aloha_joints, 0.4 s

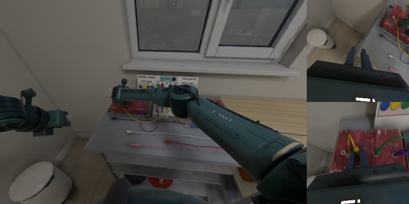R joints 81 -6 -104 42 49 -54 75, 703 12 73, 70 -7 -71, -10 -100 0, 12. L joints 114 63 -119 126 61 -63 72, 476 249 169, 56 -1 -83, 0 -100 0, 19. Torso joints 374. Base. Head -14 39. Camera 112 -21 513, 75 -19 -63, -25 -97 0
[1.987, 1.092, -2.078, 2.207, 1.066, -1.100, 1.257, 0.17, 1.419, -0.101, -1.820, 0.741, 0.855, -0.949, 1.305, 0.11, 0.374, 0.000, 0.000, 0.000, -0.249, 0.679]

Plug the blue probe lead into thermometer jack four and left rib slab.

[1.987, 1.092, -2.078, 2.207, 1.067, -1.100, 1.256, 0.17, 1.415, -0.104, -1.814, 0.731, 0.867, -0.946, 1.291, 0.23, 0.374, 0.000, 0.000, 0.000, -0.249, 0.679]
